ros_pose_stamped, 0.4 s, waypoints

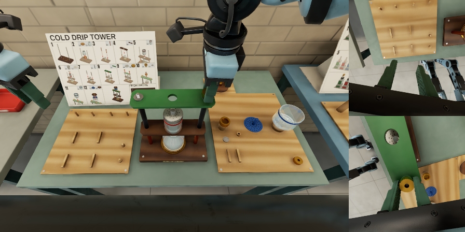R 443 -82 293, 1 1 -100, 100 -6 1, 27. L 416 321 295, 1 0 -100, -33 -94 0, 39. Base. Head 0 55. Camera 177 0 572, 57 0 -82, 0 -100 0
right_pose: {position: {x: 0.4429, y: -0.0822, z: 0.2931}, orientation: {x: 0.727, y: 0.687, z: 0.007, w: 0.002}}
right_gripper: {position: 0.0267}
left_pose: {position: {x: 0.4164, y: 0.3215, z: 0.2951}, orientation: {x: -0.986, y: 0.168, z: -0.004, w: 0.002}}
left_gripper: {position: 0.0395}
base: {forward: 0.0000, left: 0.0000, turn_left: 0.000}
head: {pan: -0.001, tilt: 0.960}

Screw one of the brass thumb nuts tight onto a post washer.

right_pose: {position: {x: 0.4424, y: -0.0818, z: 0.2923}, orientation: {x: 0.726, y: 0.688, z: 0.007, w: 0.002}}
right_gripper: {position: 0.0383}
left_pose: {position: {x: 0.4165, y: 0.3212, z: 0.2953}, orientation: {x: -0.985, y: 0.173, z: -0.003, w: -0.002}}
base: {forward: -0.0005, left: 0.0000, turn_left: 0.000}
